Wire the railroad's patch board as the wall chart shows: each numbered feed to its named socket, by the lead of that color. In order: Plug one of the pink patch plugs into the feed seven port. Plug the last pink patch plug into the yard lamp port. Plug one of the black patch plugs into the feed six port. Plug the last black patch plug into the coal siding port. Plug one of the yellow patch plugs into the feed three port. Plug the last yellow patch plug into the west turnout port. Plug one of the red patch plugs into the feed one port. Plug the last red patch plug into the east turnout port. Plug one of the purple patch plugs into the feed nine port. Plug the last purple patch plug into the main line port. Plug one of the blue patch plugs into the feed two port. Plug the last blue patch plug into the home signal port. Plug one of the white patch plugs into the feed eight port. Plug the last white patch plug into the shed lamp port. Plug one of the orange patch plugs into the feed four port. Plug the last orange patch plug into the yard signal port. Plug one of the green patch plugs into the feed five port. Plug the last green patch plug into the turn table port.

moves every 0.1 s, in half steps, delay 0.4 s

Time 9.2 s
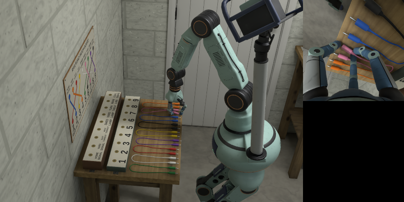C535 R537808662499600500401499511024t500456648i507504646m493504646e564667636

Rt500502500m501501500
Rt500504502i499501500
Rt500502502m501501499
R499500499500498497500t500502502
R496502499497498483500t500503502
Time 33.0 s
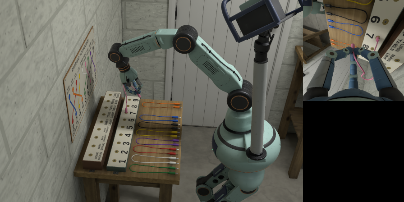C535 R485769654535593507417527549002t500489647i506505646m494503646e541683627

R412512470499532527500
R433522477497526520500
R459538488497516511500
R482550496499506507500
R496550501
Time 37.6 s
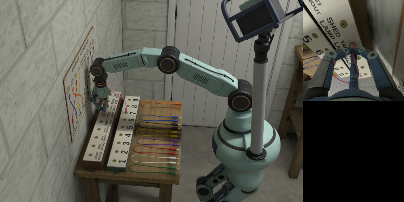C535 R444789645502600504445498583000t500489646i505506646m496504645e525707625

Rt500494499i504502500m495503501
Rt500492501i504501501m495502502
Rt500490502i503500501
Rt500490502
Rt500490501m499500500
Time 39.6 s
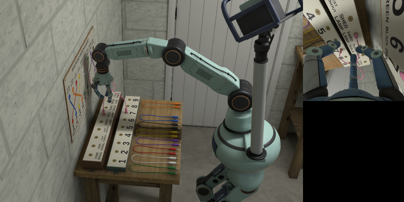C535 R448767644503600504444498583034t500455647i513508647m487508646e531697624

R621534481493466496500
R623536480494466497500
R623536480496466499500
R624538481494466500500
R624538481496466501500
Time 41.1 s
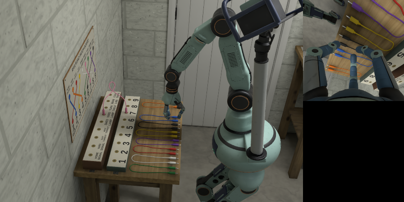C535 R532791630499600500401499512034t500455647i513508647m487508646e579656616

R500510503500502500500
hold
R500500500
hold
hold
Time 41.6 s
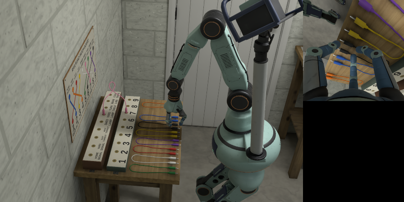C535 R534802630499600500401499511034t500455647i513508647m487508646e570661619

R500510500
R501520499
R501526499
R500524500
R500516500
R500512500
hold
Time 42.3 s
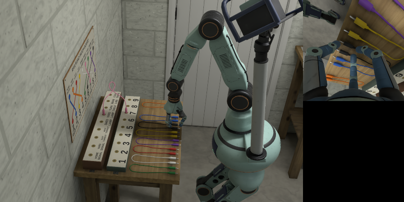C535 R534804630499600500401499512034t500455647i513508647m487508646e567662619

Rt500500499
Rt500501499
hold
hold
hold
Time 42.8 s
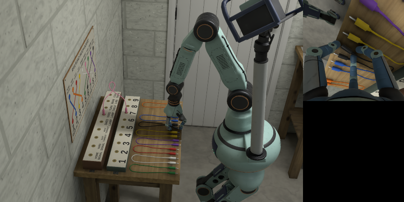C535 R534808630499600500401499512034t500455647i513508647m487508646e563664620

Rt500501501
Rt500500502
Ri497498500m503498500
hold
Rt500499500i497498500
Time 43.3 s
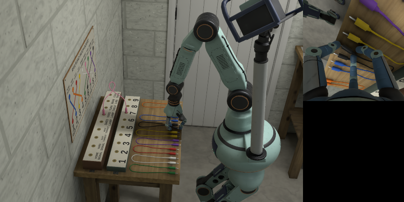C535 R534808630499600500401499512034t500456646i513508647m487508646e563664620

Rt500498499i496497499m503498500
Rt500498498i496497498m504498499
Rt500497498i496497498m504498499
Rt500499499m504498499
Rt500501500i497499499m504498499
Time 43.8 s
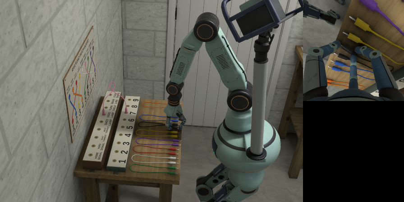C535 R534808630499600500401499512030t500456648i510506647m489506647e563664620

Rt500502501i497499499m504498498
Ri498500500m502499499
Rt500502501i499500500m501500500
Rt500503501i499500500
Rt500503501m501500500
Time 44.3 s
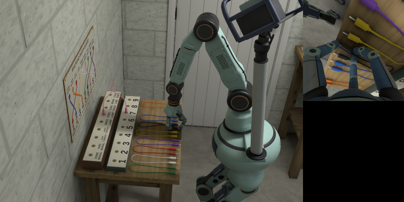C535 R534808630499600500401499512025t500453646i506503645m494504646e563664620

Rt500503500m500500499
R499502499498498487500t500503499
R496502499497498469500
R496500501496500458500t500500499
R496498501496500458500t500497500
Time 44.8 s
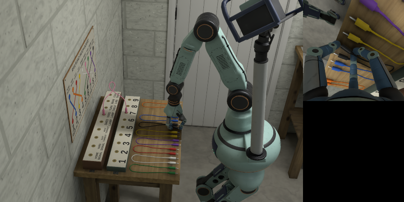C535 R534808630499600500401499512023t500455647i506503646m494503646e563664620

R497500500496500458500
R499500499496500458500
R497502500496500458500
R497502500496500458500
R499502501494500458500
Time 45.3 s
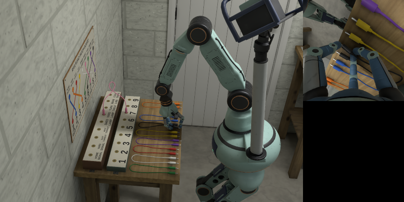C535 R534808630525597497404525511022t500457646i506503646m494503645e555670621

R499500501495500459500
R500500500497500472500
hold
R501500499
hold
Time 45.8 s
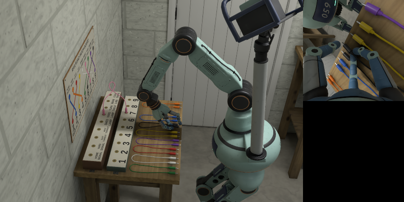C535 R534807630561579493421561509023t500455646i506503646m494503645e540684624

hold
Rt500505500
Rt500503502
Rt500503502
Rt500503502
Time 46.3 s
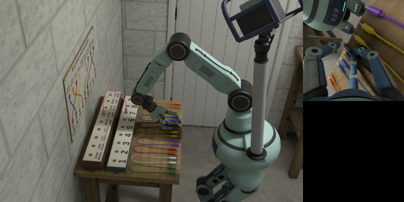C535 R535807630570571492430571508023t500455646i506503646m494503645e535690624

Rt500503502
Rt500503502
Rt500504502
Rt500505501
Rt500507500
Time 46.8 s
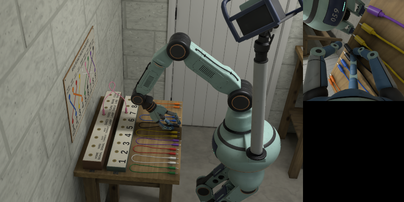C535 R534807630570571492430571508020t500460649i506503646m494503645e535690624

Rt500508499
Rt500508499
Rt500507499
Rt500507499
Rt500507499
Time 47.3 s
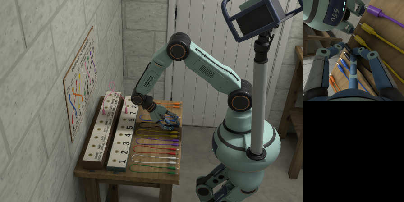C535 R534807630570571492430571508015t500467651i506503646m494503645e535690624

Rt500507499
Rt500506499m501499500
Rt500507499i500499499m502498500
R500498500t500507499i500498499
R500492500t500508498i500497498m503496499
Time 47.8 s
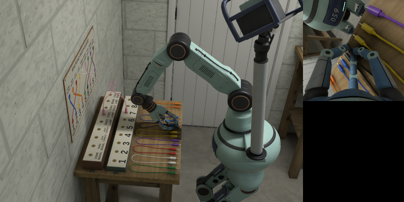C535 R534807630570571492430571508008t500478649i506504646m494504645e535690624

R500484500t500510496i499496498m503495498
R500476500t500512495i498496498m504493497
R500470500
R500468500
R500470500t500505498i498501500
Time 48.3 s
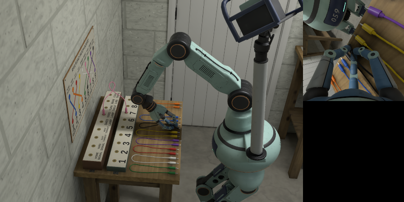C535 R534806630570571492430571508006t500483649i506503645m494505647e536689624

R500474500t500508497i497502500m503495497
R500482500t500509496i496502500m502496498
Rt500510496i495501500
Rt500510495
Rt500510495i497497498
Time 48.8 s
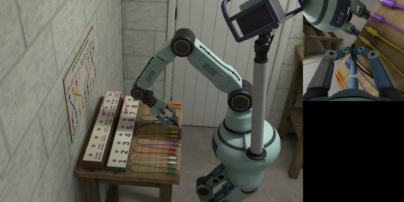C535 R535798630570571492429570508002t500487648i506503645m494504647e540684623

hold
hold
hold
hold
hold
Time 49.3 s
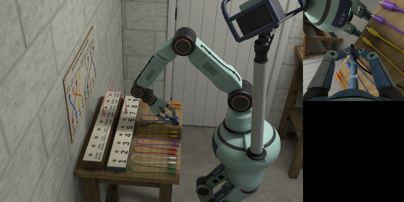C535 R535797630570571492430571508002t500490647i504506646m492506648e541683623

hold
hold
hold
R500488500
R499474501501502499500
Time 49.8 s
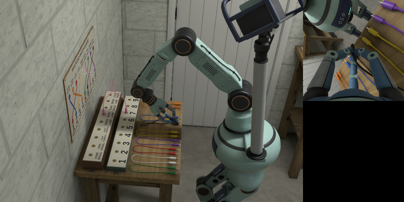C535 R535797630570571492430571508002t500490647i504506646m492506648e541683623

R494452500506506500500
R487434502513514504500
R475426503528530508500
R460430506541544515500
R442446511547554520500
R429464512548560522500
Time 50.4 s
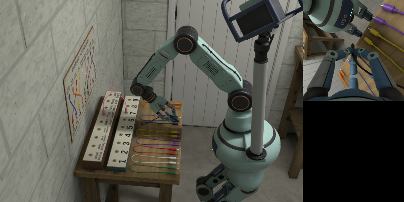C535 R534791630570571492430570510002t500490647i504506646m492506648e543680623

R418478513546564525500
R411486514543566525500
R411490514539568523500
R411492514536572526500
R411492514533572526500
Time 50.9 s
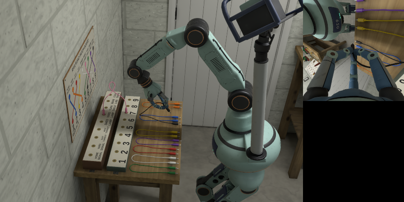C535 R521775632556583494437547561002t500490647i504506646m492506648e553671621

R411496514529572525500
R410498513524574524500
R413500513520576522500
R422502511517576522500
R434506511514576520500
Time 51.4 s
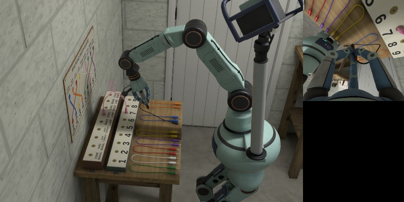C535 R497773637533594498485508599002t500490647i504506646m492506648e551673621

R451514508510562515500
R466526506507548513500
R480542503506530508500
R492554500501512504500
R500558500
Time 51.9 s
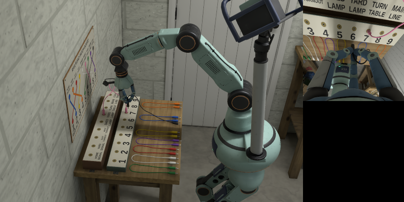C535 R474773640513599500553493585002t500490647i504506646m492506648e544679622

R506550500500500500500
R508536497
R507522498
R504510499
hold
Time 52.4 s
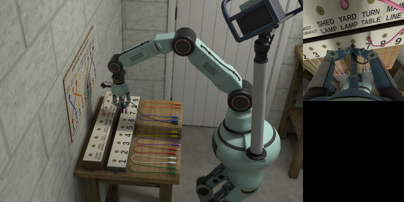C535 R469784641507600501572494569002t500490647i504506646m492506648e540683623

R500500500
hold
hold
R501502501499500496500
R504506501497500494500
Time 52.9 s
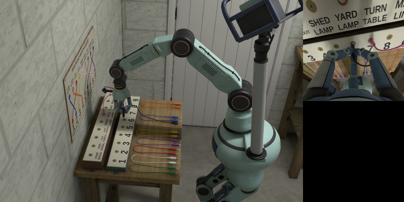C535 R470790641508600501572494569002t500490647i504506646m492506648e539685623

R504510501499500496500
R504508499
R504508499
R504508499
hold
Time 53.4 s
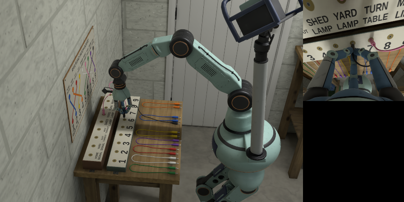C535 R471791641510599500572493569002t500490647i504506646m492506648e538686624

R503502500
Rt500499500i502495499
Ri503495499
hold
Rt500503499i502496499m503497498
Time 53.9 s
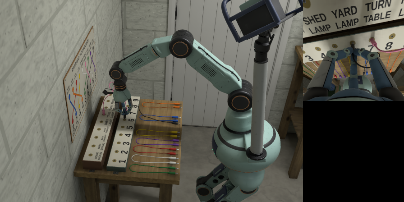C535 R472792641510599500572492569002t500490647i504506646m492506648e538686624

Rt500505499i500497499m502497498
Rt500503499i498502500m504498498
R499508501t500507496i493500497m509494494
R497512500t500506497m510494495
R497514500t500506497i493497497m510493494
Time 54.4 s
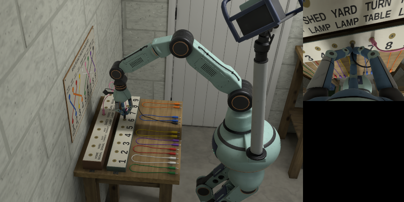C535 R472792641510599500572492569003t500488647i508501645m492505647e538686624

R499516501t500507497i492497496m511492494
R499516501
R500518500t500505498i495498498m508493495
R500522500
R500526500
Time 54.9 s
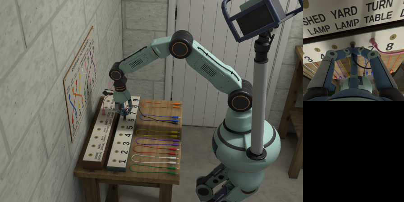C535 R472794641510599500572492569002t500490646i506502645m493506647e537687624

R501528499
R501526499
R500502500
hold
R500504500
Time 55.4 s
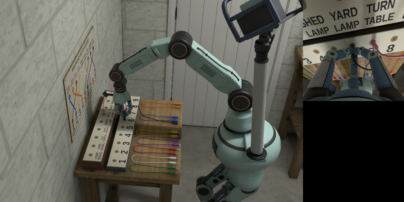C535 R471795641510600500572493569001t500490646i506502645m493507647e537688624

Rt500506497i493497496m510492494
Rt500507496i491497495m511491493
Rt500508496i490496495m512491493
R503502500t500509496i490496494m513490492
R503500500t500510495i489495493m514489491
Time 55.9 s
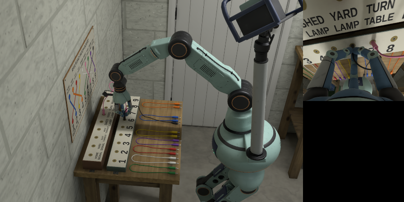C535 R471795641510599500572492569002t500490646i507502645m493506647e537688624

R501498499t500511494i488495492m515489490
Rt500512494i487494492m516489489
Rt500513493i486494491m516488488
hold
hold
Rt500495499i504502500m496502500
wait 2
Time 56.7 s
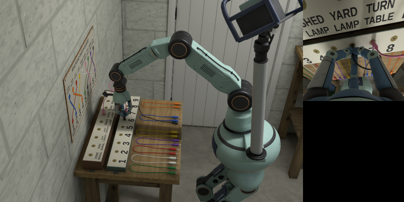C535 R471795641510599500572492569000t500490646i506502645m494506647e537688624

Rt500495499i503502500m496502500
Rt500495499i505504501m496501500
Rt500493500m497500500
Rt500491501i502503501
Rt500490502m499499500
Rt500490502i500501501
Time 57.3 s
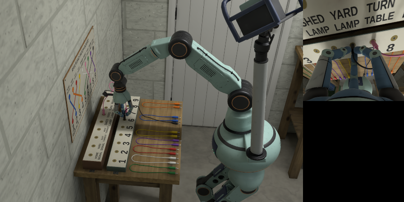C535 R472795641510599500572492569011t500484645i510504645m490508647e537687624

Rt500490501
Rt500491500m499500500
Rt500491500
R500498500t500491500
R500488500t500492500
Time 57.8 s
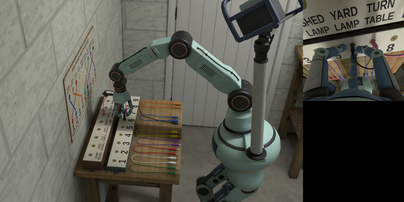C535 R472795641510599500572492569023t500472646i514508646m487508647e537687624

R500474500
R500452500
R501432501
R503426500500498500500
R507430501499492499500
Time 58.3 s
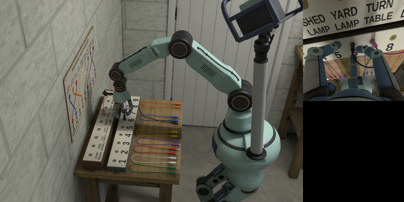C535 R472793641510599500572492569034t500457647i514508647m487508647e537687624

R523452500497474500500
R541480501493454502500
R562502502492434503500
R579514502490424502500
R586518500490420502500
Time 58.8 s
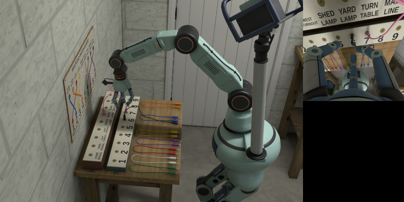C535 R473776641510599500568493573035t500455647i514508647m487508647e543680623

R586518500492418503500
R585518501493418504500
R586518500494418506500
R586518500494418506500
R586518500496418504500
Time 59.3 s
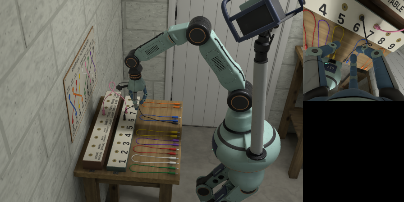C535 R492778641508600498510501599035t500455647i514508647m487508647e555669622

R586518500497420506500
R585520501499422507500
R581524500502422507500
R571530499503428506500
R552544498503444503500
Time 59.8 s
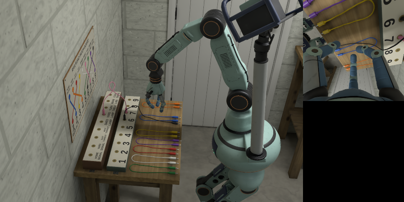C535 R515783641504600498438504578035t500455647i514508647m487508647e570661620

R532552498501464501500
R516554501
R506550506
R500538506
R500524506
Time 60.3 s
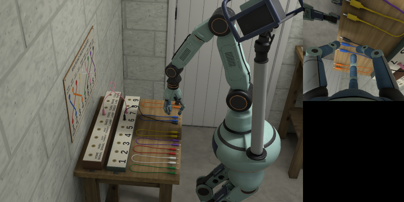C535 R533792640498600500404499528035t500455647i514508647m487508647e578657619

hold
R501502501
R500500500
hold
hold
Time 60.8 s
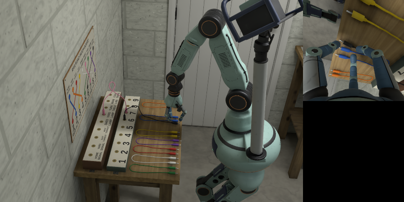C535 R535802641499600499403499524035t500455647i514508647m487508647e569661623

R500510500503498500500
R501522501503496500500
R500526500
R500522500
R500516500
R500512500
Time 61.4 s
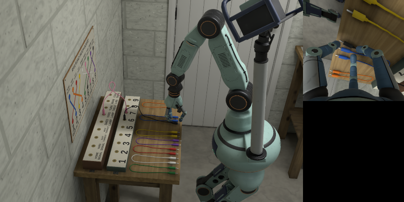C535 R535804642499600501403498523035t500455647i514508647m487508647e568662624

hold
R500502500
hold
Rt500501500
hold
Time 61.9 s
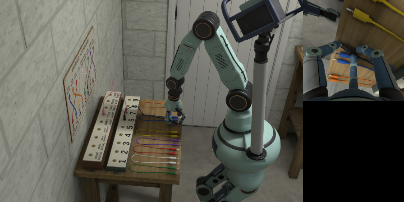C535 R535808642499600501403499523035t500455647i514508647m487508646e563665626

Ri497498500m503498500
Rt500501500
hold
Ri496498500m503498500
Ri496498499m504498499
Ri495498499m504498499
